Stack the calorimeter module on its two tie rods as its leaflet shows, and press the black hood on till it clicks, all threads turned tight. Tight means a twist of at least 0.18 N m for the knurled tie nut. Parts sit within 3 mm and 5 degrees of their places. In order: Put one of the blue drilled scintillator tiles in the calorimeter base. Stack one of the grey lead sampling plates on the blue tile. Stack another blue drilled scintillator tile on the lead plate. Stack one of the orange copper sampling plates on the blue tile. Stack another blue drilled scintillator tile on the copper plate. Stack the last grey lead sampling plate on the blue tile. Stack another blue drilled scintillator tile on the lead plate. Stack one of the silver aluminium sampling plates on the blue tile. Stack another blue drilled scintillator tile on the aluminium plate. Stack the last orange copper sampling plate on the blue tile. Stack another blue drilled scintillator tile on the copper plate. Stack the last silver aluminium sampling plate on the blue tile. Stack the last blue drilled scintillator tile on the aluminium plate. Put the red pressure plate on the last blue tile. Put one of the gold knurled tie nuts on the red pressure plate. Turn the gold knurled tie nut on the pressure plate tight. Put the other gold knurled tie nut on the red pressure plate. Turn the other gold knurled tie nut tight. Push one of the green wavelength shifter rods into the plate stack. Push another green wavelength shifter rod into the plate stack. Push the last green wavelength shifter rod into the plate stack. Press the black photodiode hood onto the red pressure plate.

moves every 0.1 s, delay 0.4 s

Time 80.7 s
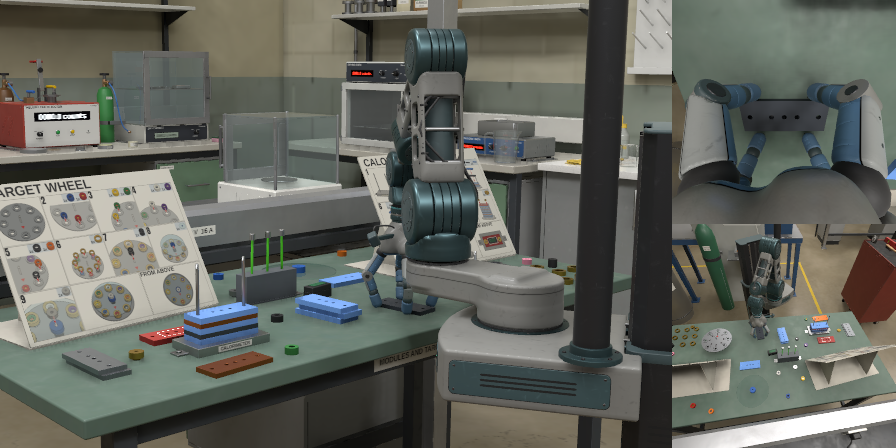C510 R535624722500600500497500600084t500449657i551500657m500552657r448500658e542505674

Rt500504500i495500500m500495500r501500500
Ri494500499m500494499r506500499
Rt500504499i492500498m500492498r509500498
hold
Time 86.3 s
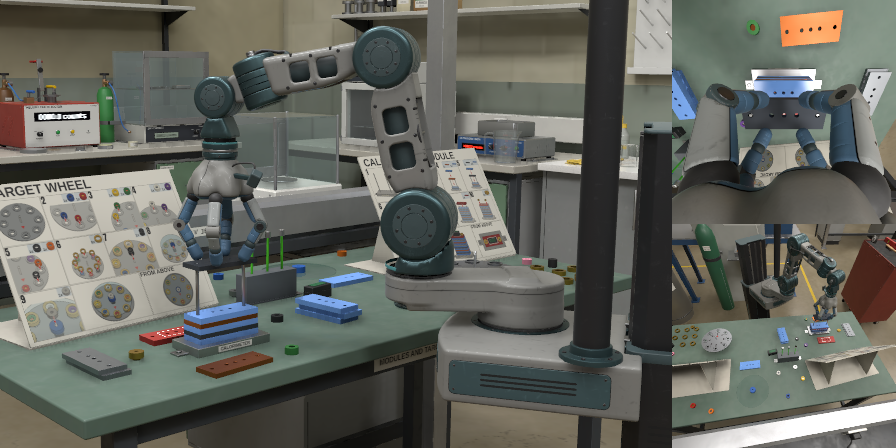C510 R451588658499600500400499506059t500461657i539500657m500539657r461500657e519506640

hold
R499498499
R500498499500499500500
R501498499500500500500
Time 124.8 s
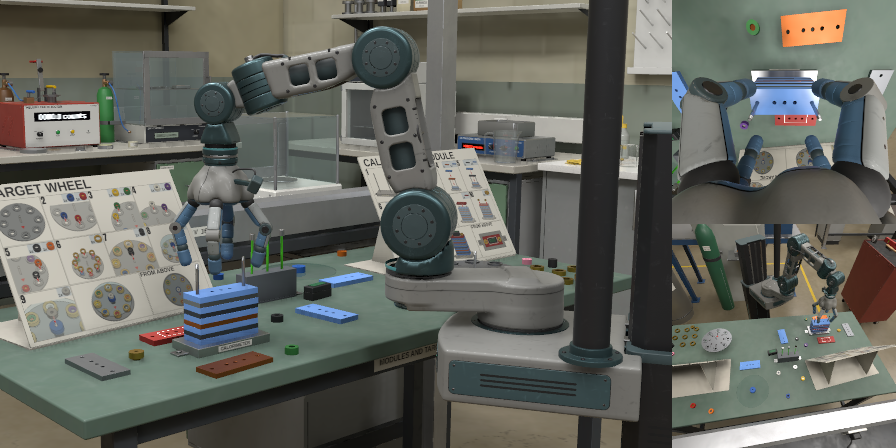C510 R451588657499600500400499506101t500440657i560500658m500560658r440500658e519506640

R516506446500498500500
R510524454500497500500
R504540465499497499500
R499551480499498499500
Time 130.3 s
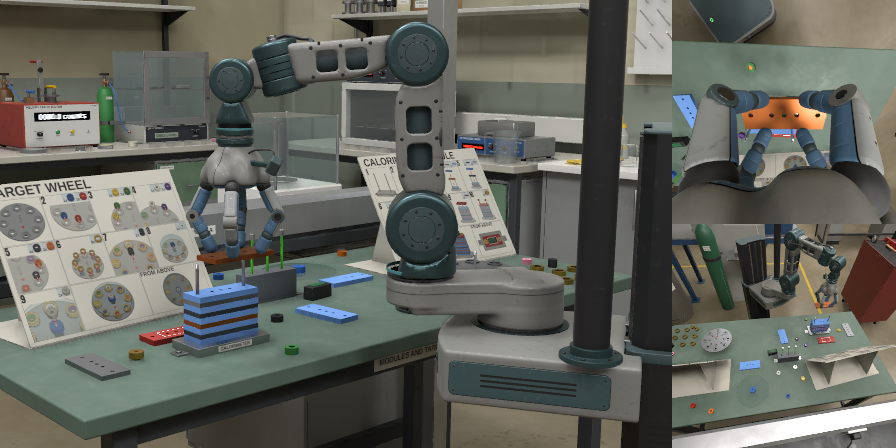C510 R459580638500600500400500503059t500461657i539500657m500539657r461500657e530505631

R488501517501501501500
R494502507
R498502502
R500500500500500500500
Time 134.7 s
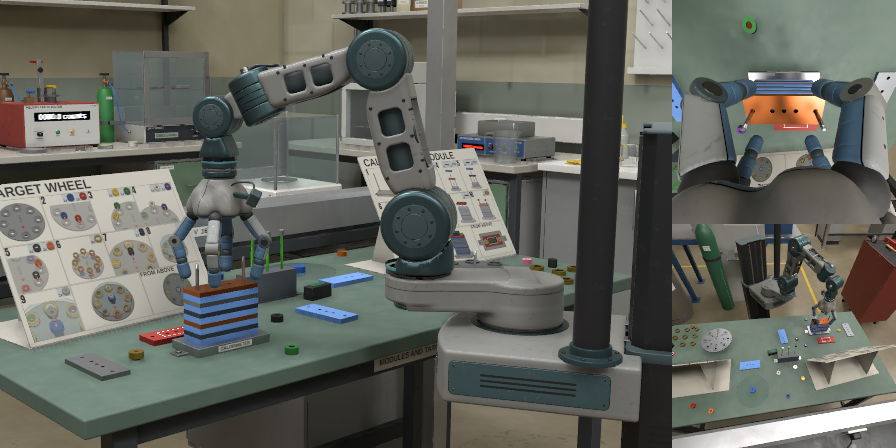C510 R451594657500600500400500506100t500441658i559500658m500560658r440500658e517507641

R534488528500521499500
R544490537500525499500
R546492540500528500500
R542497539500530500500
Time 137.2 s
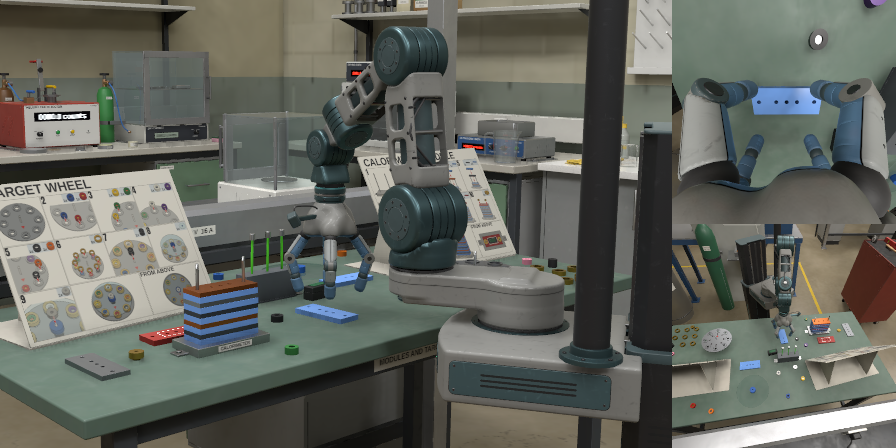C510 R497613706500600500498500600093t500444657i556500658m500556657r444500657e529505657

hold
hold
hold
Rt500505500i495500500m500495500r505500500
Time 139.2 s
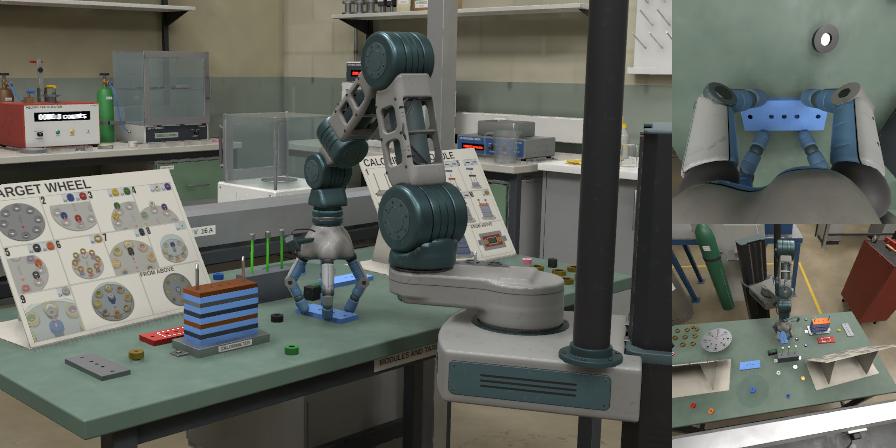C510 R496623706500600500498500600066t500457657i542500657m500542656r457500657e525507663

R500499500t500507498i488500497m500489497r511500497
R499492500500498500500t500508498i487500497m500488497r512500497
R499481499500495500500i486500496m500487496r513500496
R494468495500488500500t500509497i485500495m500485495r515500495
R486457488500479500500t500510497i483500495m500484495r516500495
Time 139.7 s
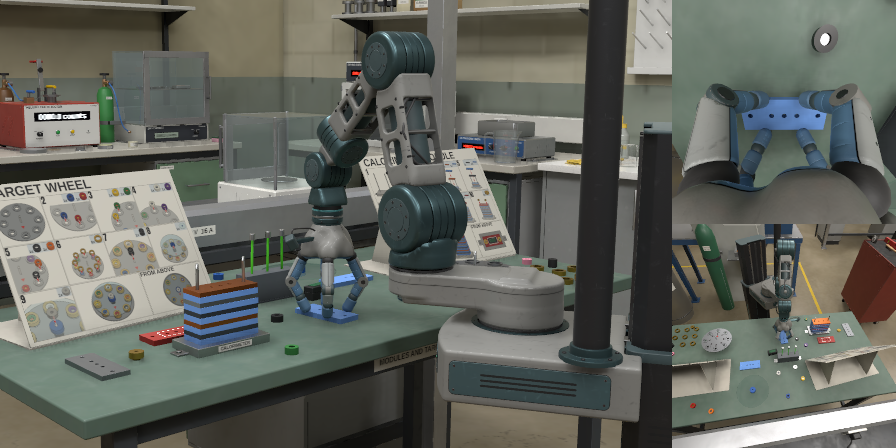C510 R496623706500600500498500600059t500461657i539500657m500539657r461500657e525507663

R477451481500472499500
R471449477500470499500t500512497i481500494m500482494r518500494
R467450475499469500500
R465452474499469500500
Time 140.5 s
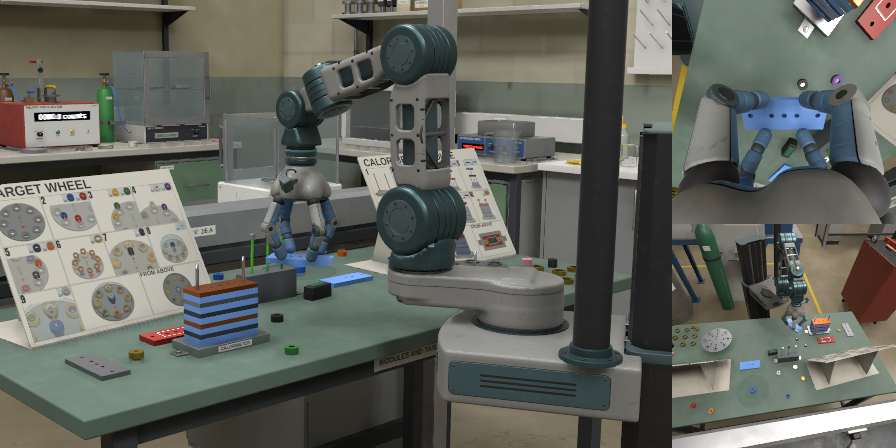C510 R482591695500600500444499583059t500461657i539500657m500539657r461500657e533505648

R452486459500473500500
R454494458500474501500
R463499465499477501500
R476503477499481500500
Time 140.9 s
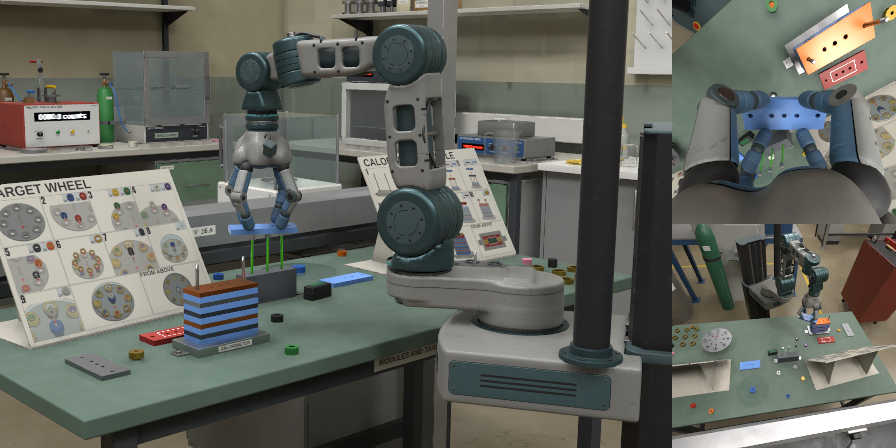C510 R465576682500600500414500551059t500461657i539500657m500539657r461500657e529505647

R488505488500487501500
R495505495500492501500
R498503498500495501500
R499501500
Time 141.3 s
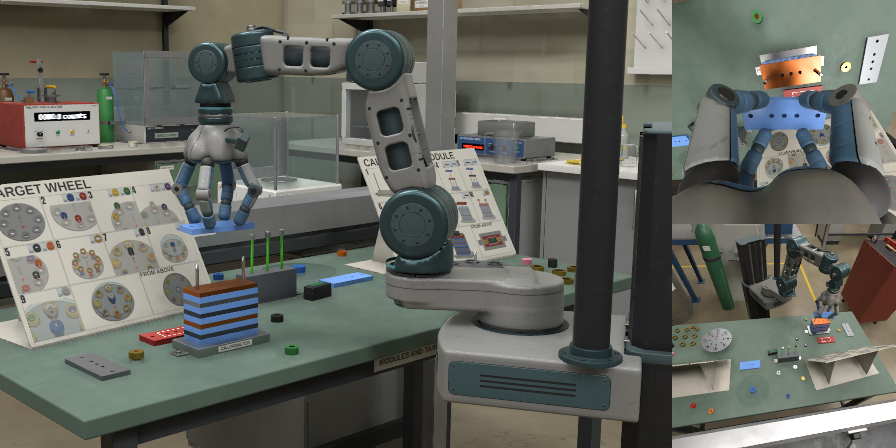C510 R447574666501600500402501518059t500461657i539500657m500539657r461500657e517507646

hold
hold
R507504493
R513509486e511496488
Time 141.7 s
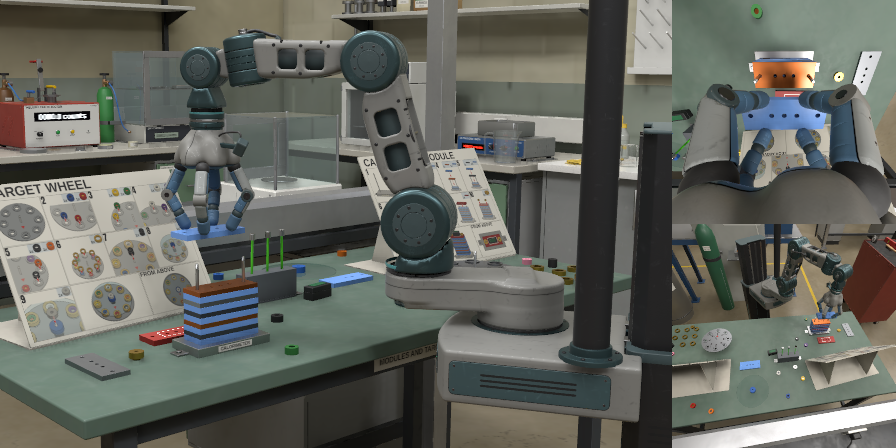C510 R445576664500600500400500506059t500461657i539500657m500539657r461500657e515507645

R514513484500500500500
R512517487
R507518493
R503516497
R501514499
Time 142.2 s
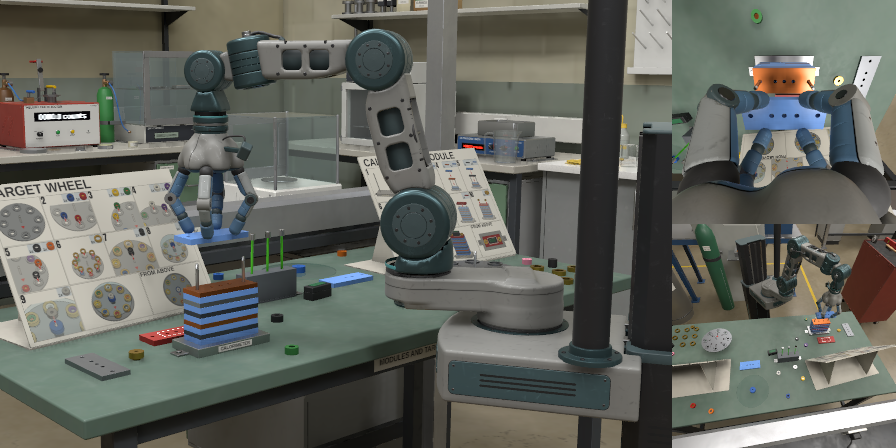C510 R448578661500600500400500506059t500461657i539500657m500539657r461500657e517507643

R500512501
R500507501
hold
hold
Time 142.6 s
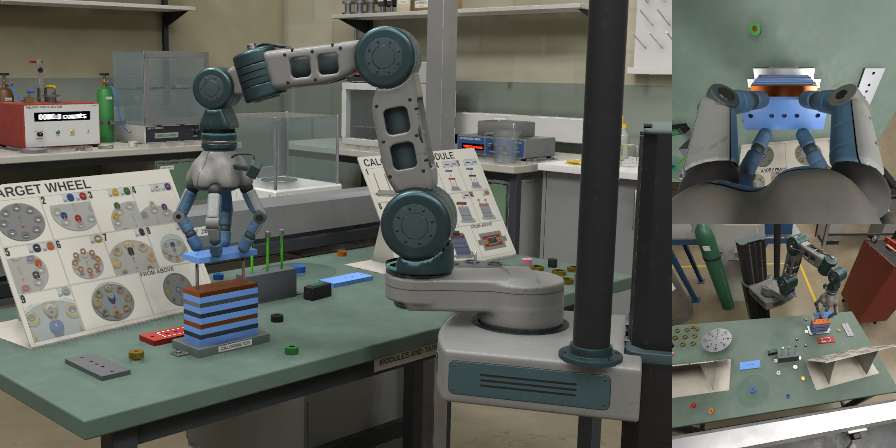C510 R451584657500600500400500506059t500461657i539500657m500539657r461500657e520506641

hold
R500510500
R500519500
R500520500
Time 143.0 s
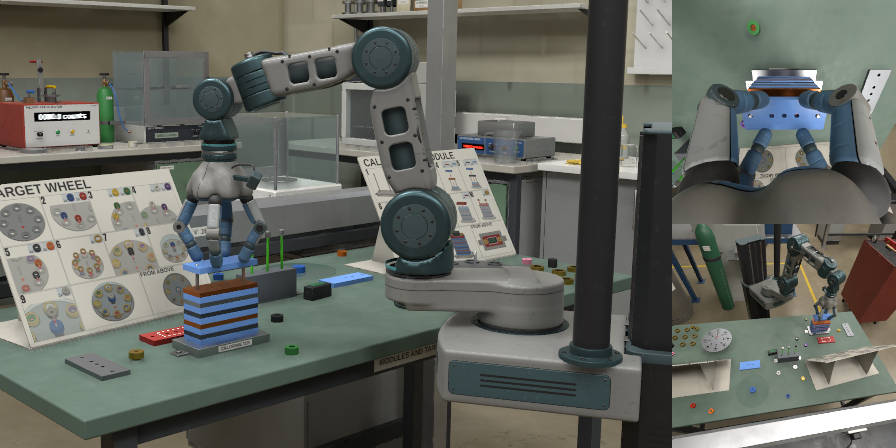C510 R451588657500600500400500506059t500461657i539500657m500539657r461500657e519506641

R500515500
R501508500
hold
hold
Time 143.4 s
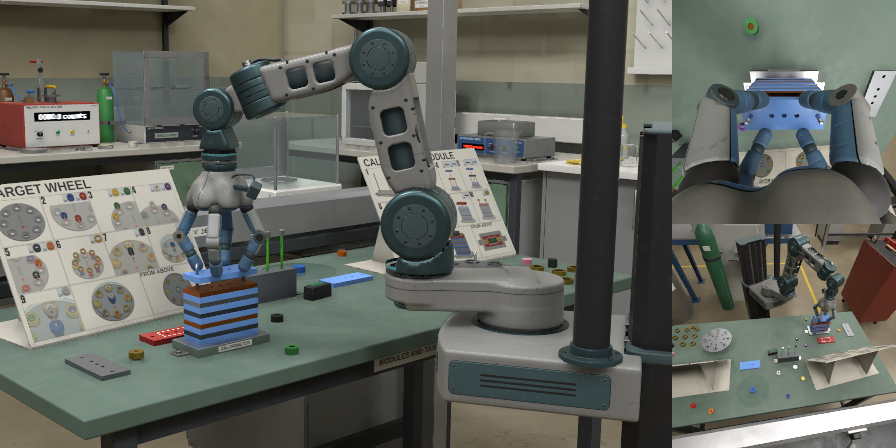C510 R451593657500600500400500506059t500461657i539500657m500539657r461500657e518506641

Rt500509497i484500495m500484495r516500495
R500500500t500498500i498500499m500498499r502500499
Rt500484501i514500501m500515501r486500501
Rt500480501i520500501m500520501r480500501
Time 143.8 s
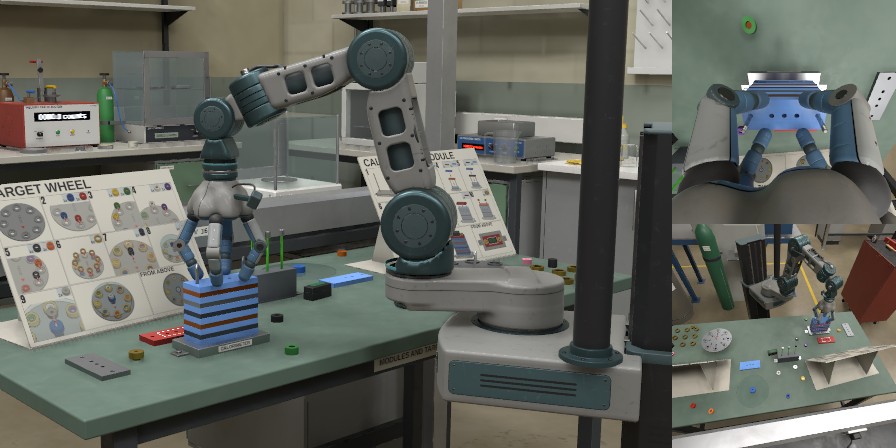C510 R451596657500600500400500506059t500461657i539500657m500539657r461500657e517507641

Rt500483500i521500500m500520501r479500501
Ri511500500m500510500r489500500
Rt500498500
hold
R500494500
R500484500
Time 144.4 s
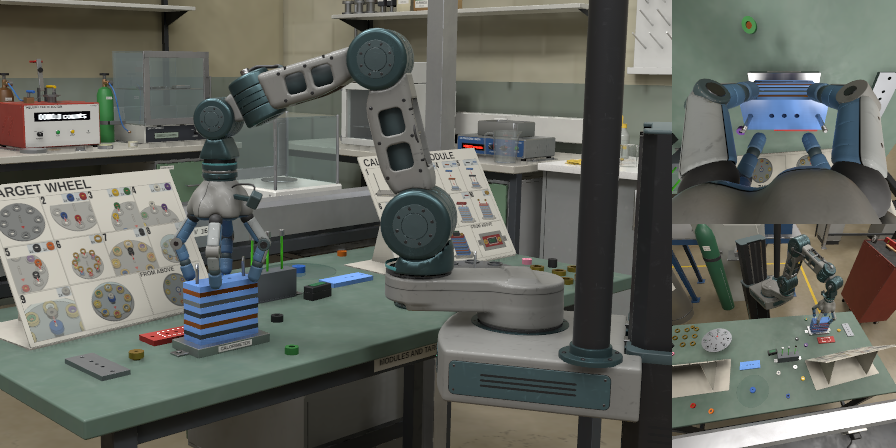C510 R451596657500600500400500506089t500445658i553500658m500553658r447500658e517507641

R500477500
R500476500500499500500i499500500
R496479497500494500500
R491484491500488499500
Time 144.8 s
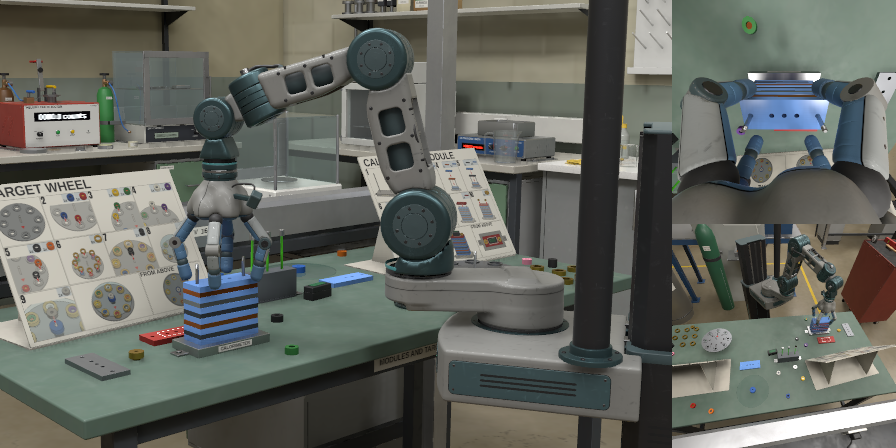C510 R451595657500600500400500506100t500440658i560500658m500559658r440500658e517507641

R480487482500481499500
R467487470500475500500
R458489464500471500500
R454492465500470500500
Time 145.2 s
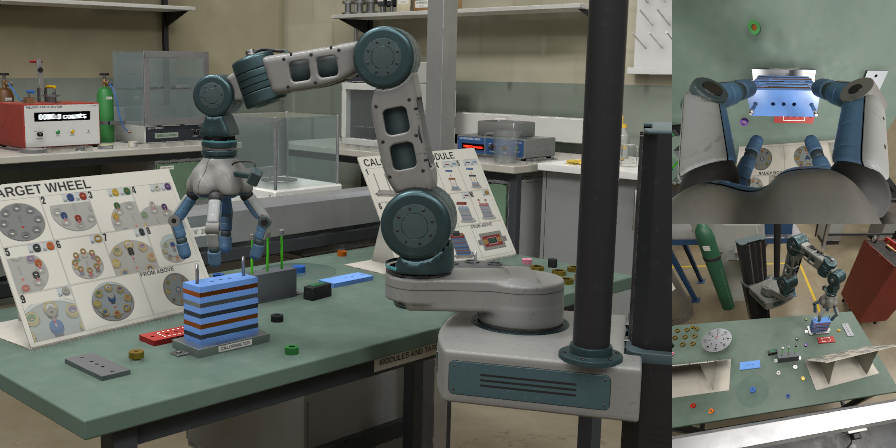C510 R451587657499600500400499505100t500440658i560500658m500559657r440500658e519506641

R455498471500469500500
R459506477499469501500
R462515481499469501500
R465524483500469501500
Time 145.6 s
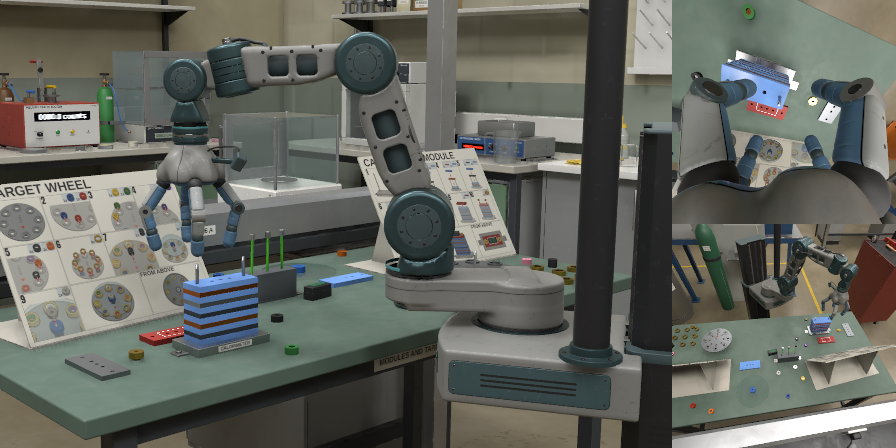C510 R438580646500600500405500469100t500440658i559500658m500559657r440500658e509509639

R467535483500469501500
R470543482500470501500
R474547483500470501500
R479546484500471501500
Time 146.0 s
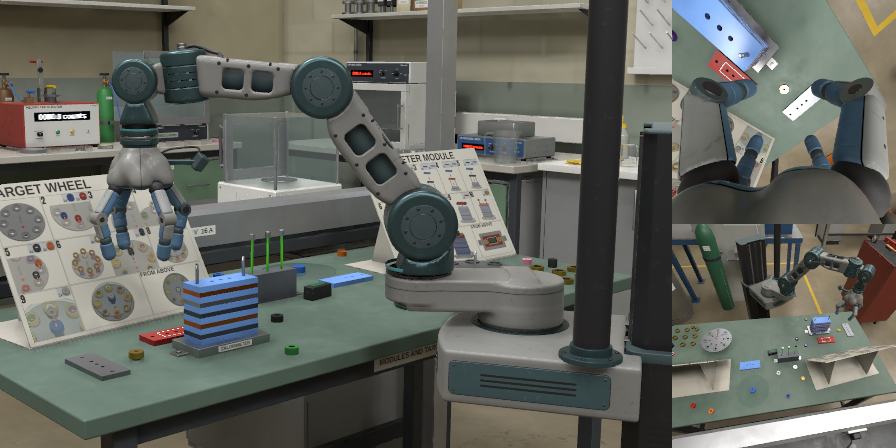C510 R420582635501600500429501430100t500440658i559500658m500559657r440500658e492519636

R486538488499476501500
R492525495499483501500
R497512500500490501500
R499504500500495501500
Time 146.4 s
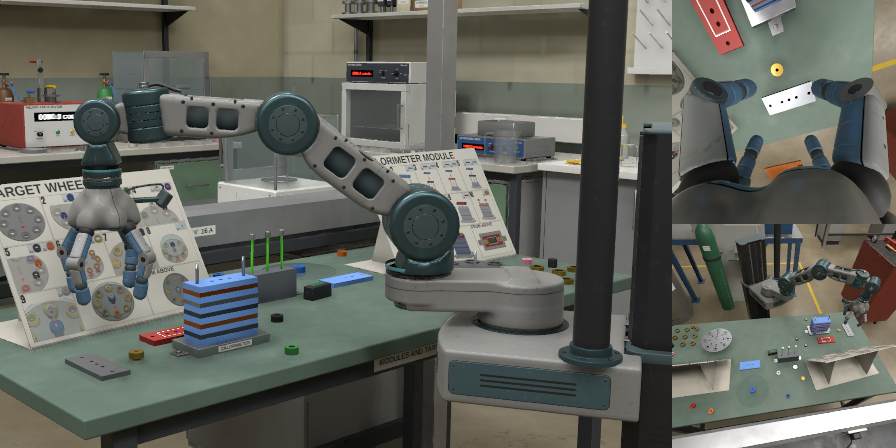C510 R409596629501600500461501408100t500440658i559500658m500559657r440500658e479533633

hold
hold
hold
R502509500t500502500i498500500m500497500r503500500
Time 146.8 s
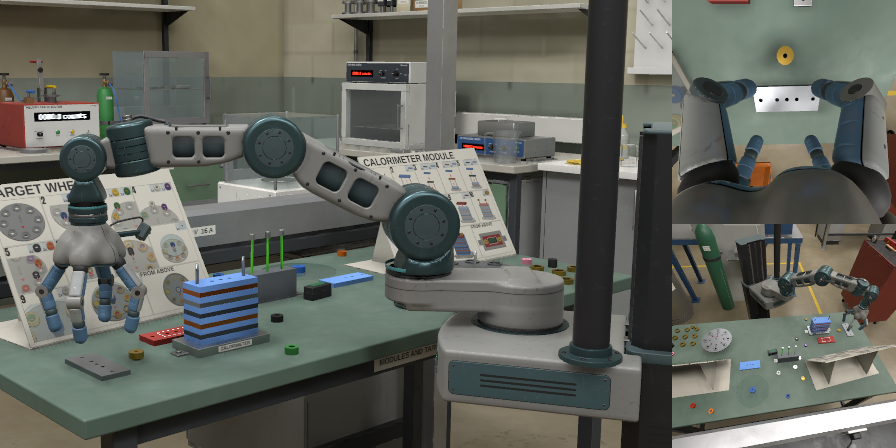C510 R404610625501600500493500400100t500441658i559500658m500559657r440500658e475540632

R503518499t500507499i490500499m500490499r510500499
R503525498t500502500i497500500m500496500r504500500
R502527499t500508500i487500499m500488499r512500499
R502523500t500500501i501500500m500502500r499500500
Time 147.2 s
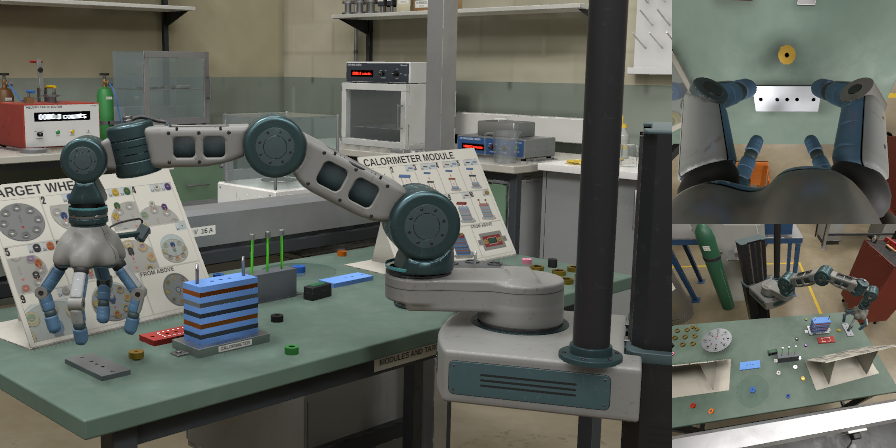C510 R403611625500600500495500400100t500441658i559500658m500559657r440500658e475540632

R501515500t500499500
R500507500t500497500
hold
hold
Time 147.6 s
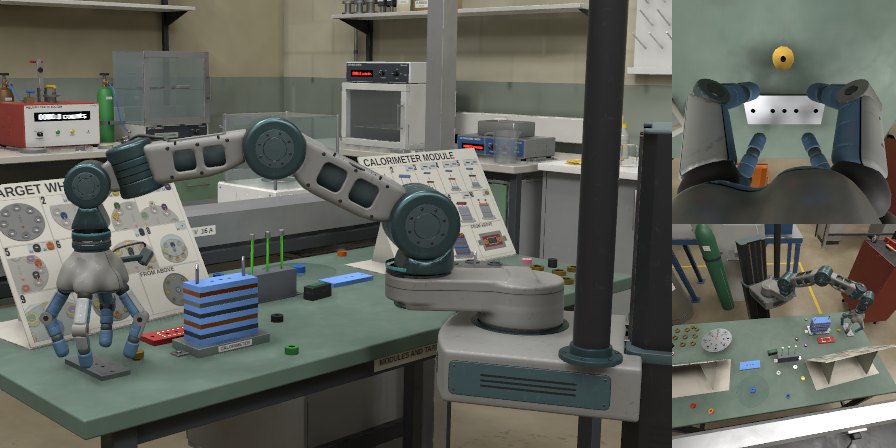C510 R405621624501600500495500400084t500447657i550500657m500550657r450500657e475541632

hold
Rt500505500i495500500m500495500r505500500
hold
Rt500505500i495500500
Rt500505500i495500500m500495500r505500500
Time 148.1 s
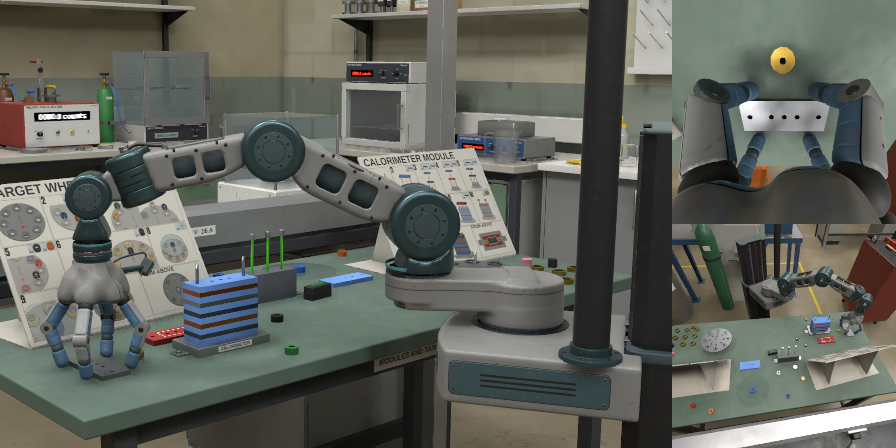C510 R405624624500600500495500400091t500445658i554500657m500555657r446500657e474541632

Rt500505500i495500500m500495500r505500500
Rt500505500i495500500r505500500
Rt500505500i495500500m500495500r505500500
Rt500500499i495500500r499500500
Rt500503499i496500499r504500499
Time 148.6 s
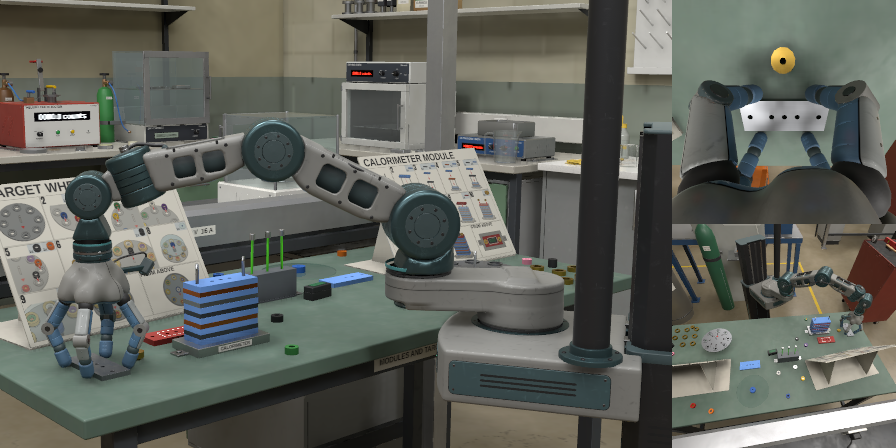C510 R405624624500600500495500400080t500451658i549500657m500550657r451500657e474541632

Rt500506498i492500498m500493498r509500498
Rt500506499i493500498
Rr507500499
Rt500505500i493500499m500493499r506500499
Rt500505499i492500499m500493499r507500499
Rt500506499i491500498m500492499r508500498
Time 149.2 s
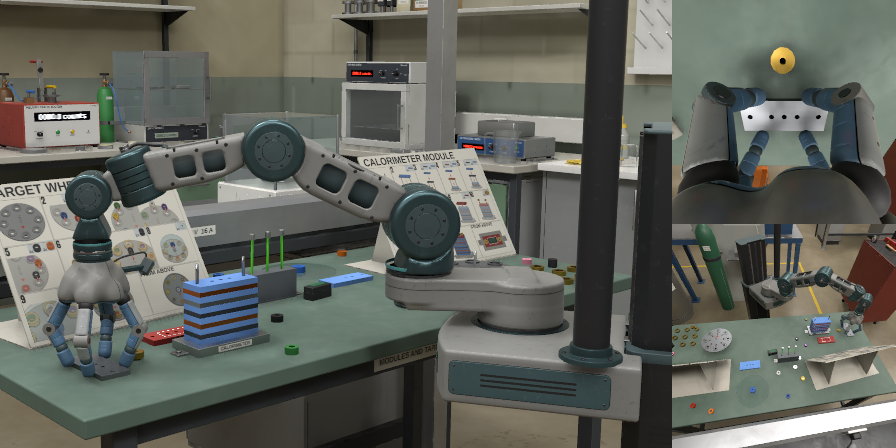C510 R405624624500600500495500400070t500456657i544500657m500545657r456500657e474541632

Rt500506499i490500498m500491498r509500498
R500501500t500507499i489500498m500490498r510500498
R500500500t500508498i488500497m500489497r512500497
R500497500i487500496m500487497r513500497
R500493500500502500500t500509497i485500495m500486496r514500496
R501486501500504500500t500510497i484500495m500485495r516500495
R503476504500510500500t500511497i483500495m500484495r517500495
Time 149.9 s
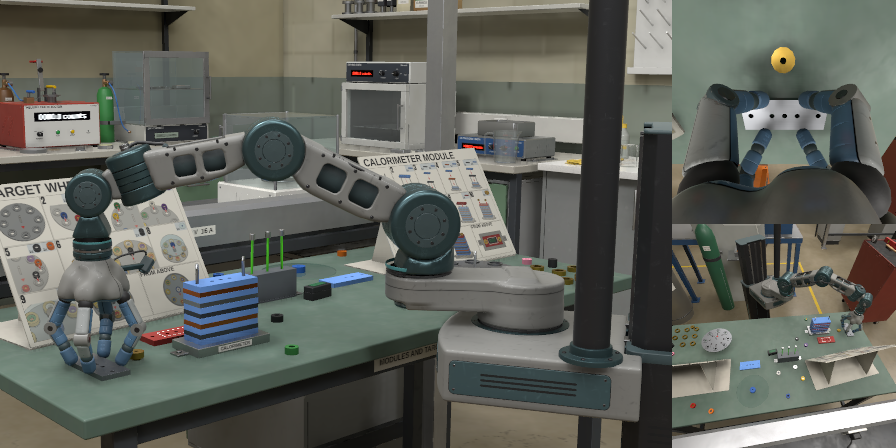C510 R405623624500600500495500400060t500461657i539500657m500540656r461500656e474541632

R506467509500517500500t500512496i482500494m500482494r518500494
R511457516500522500500i480500493m500481494r519500493
R514449523500525500500t500513496i479500493m500480493r521500493
R517447527500525500500
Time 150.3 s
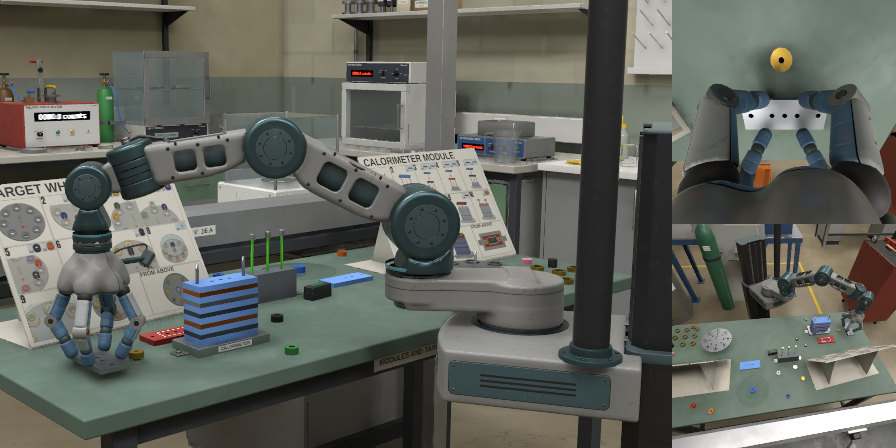C510 R405619624500600500490500400060t500461657i539500657m500539657r461500657e475540632

R519448529500525500500
R523451531500527499500
R527455532500528499500
R532461533500529499500
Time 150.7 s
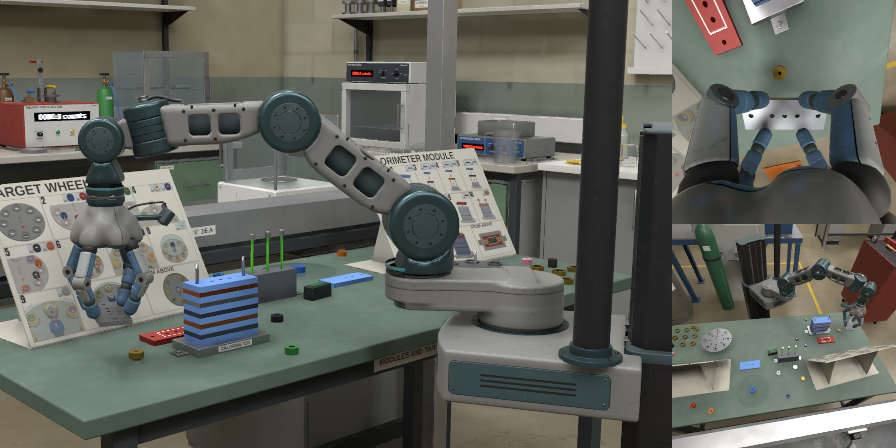C510 R409603630500600500463500407060t500461657i539500657m500539657r461500657e481531635

R536467533500530499500
R539476533500531499500
R540485531500531499500
R538495528500529499500
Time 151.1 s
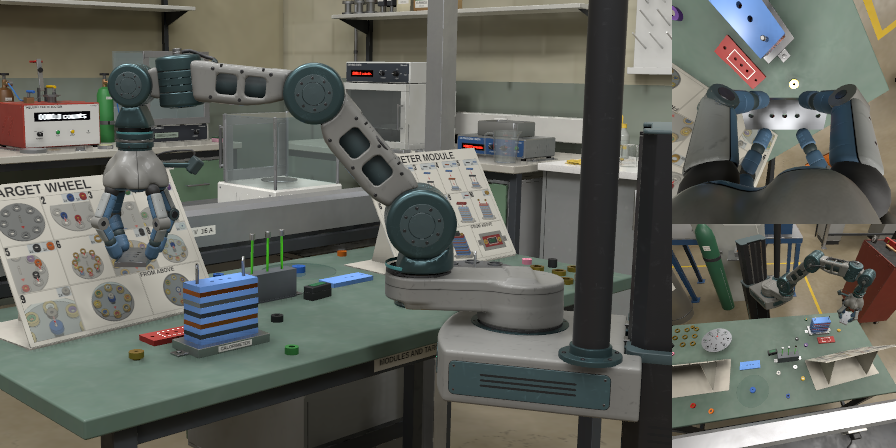C510 R420580645499600500426500433059t500461657i539500657m500539657r461500657e491520640

R533503524500528500500
R522507517500523500500
R512508509500516499500
R505507504500511499500
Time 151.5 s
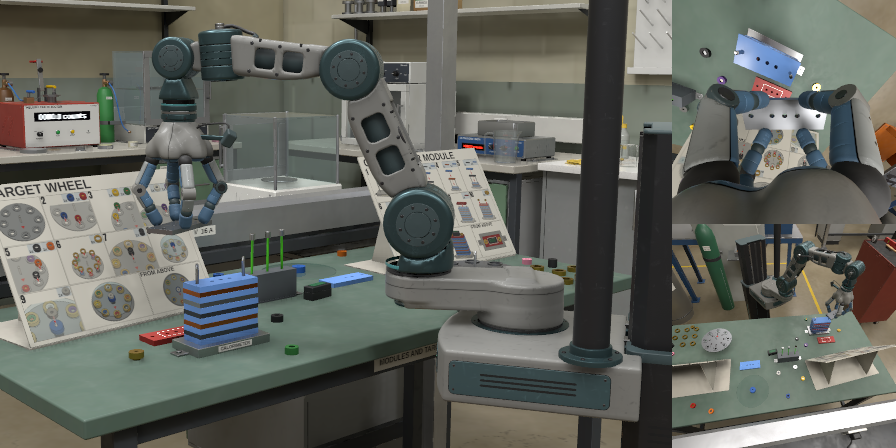C510 R436572658500600500404500472059t500461657i539500657m500539657r461500657e506511645

R502505501500507499500
R501502500
hold
hold
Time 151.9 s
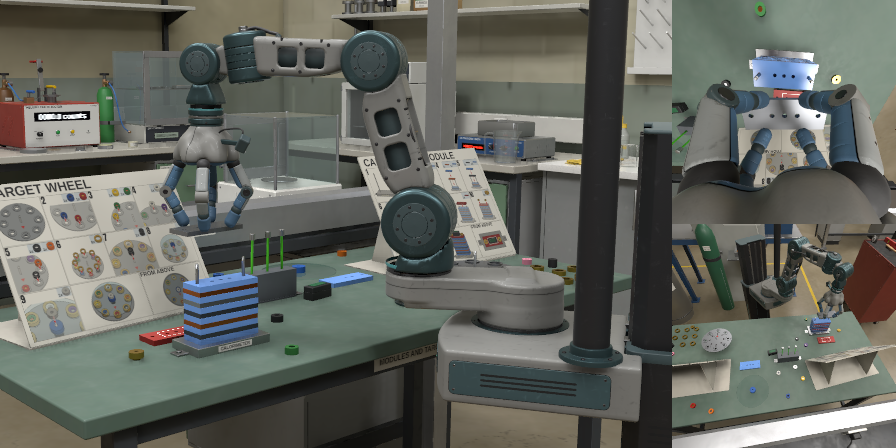C510 R445575664500600500400500502059t500461657i539500657m500539657r461500657e515507646

hold
R506504493
R513509487e513496489
R515514484e515496487
R513518486
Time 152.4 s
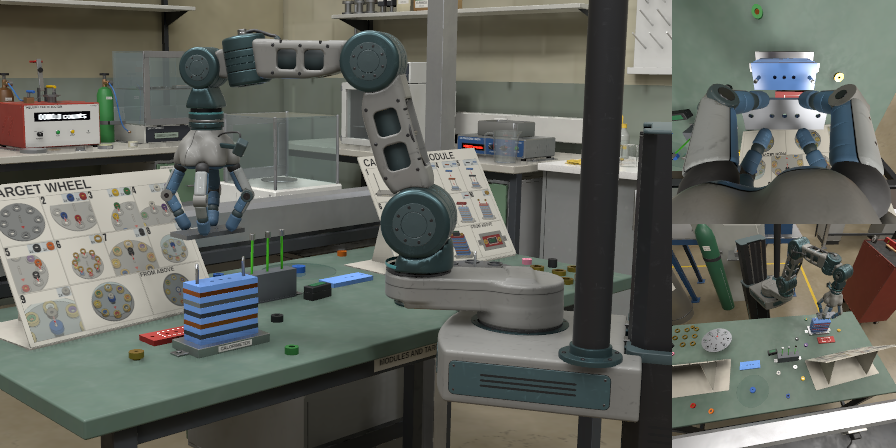C510 R445576664500600500400500506059t500461657i539500657m500539657r461500657e515507645

R507519493
R503515498
R501513499
R500512500
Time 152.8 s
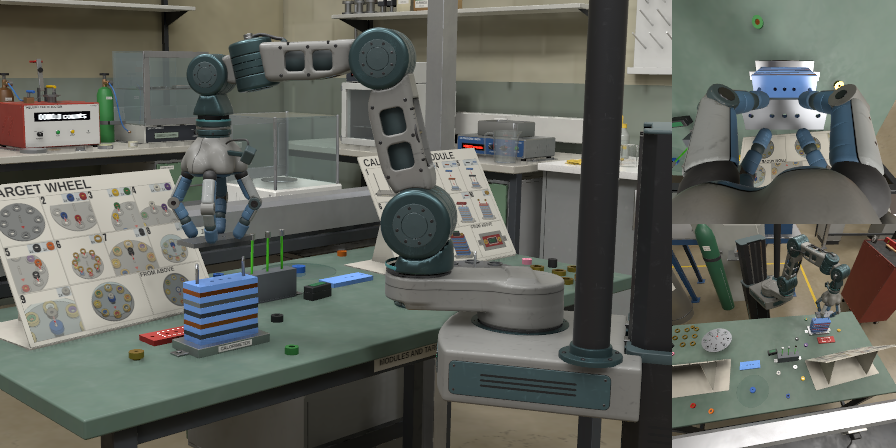C510 R449579659500600500400500506059t500461657i539500657m500539657r461500657e519506642

R500507500
R500502500
hold
hold
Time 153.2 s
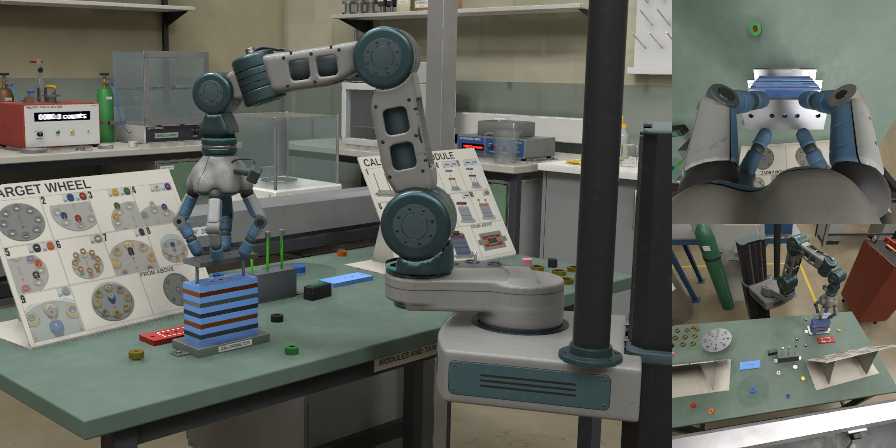C510 R451587657500600500400500506059t500461657i539500657m500539657r461500657e519506641

R500506500
R500512500
R500514500
R500511500
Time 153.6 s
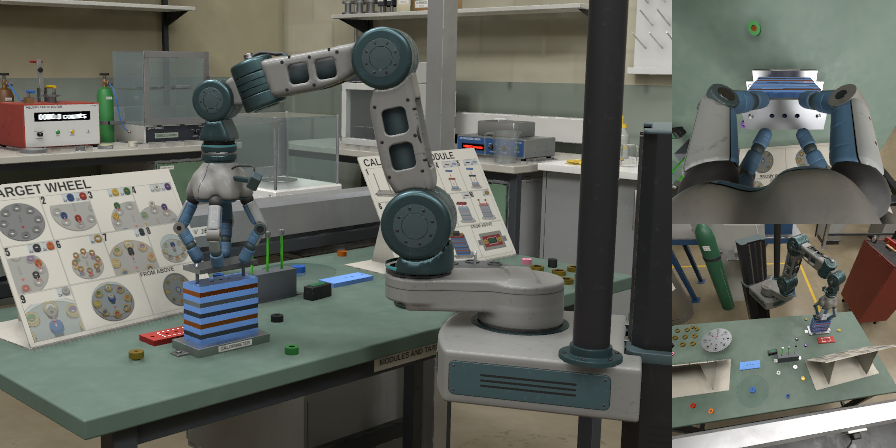C510 R451589657500600500400500506059t500461657i539500657m500539657r461500657e519506641

hold
hold
hold
R500501501i480500493r520500493
